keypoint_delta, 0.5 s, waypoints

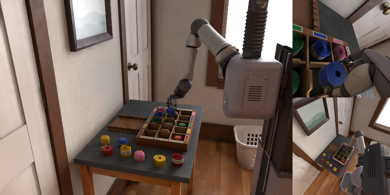R 137 587 1323, 0 100 0, -48 0 88, 33, tips 13 9 105, 13 70 106, 5 38 53, -8 36 47. Base. Camera 679, -1 36 93, 100 2 0

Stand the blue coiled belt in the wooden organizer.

R501548500493500509506501484t501518498i501483498m500500500r500500500 B500500500
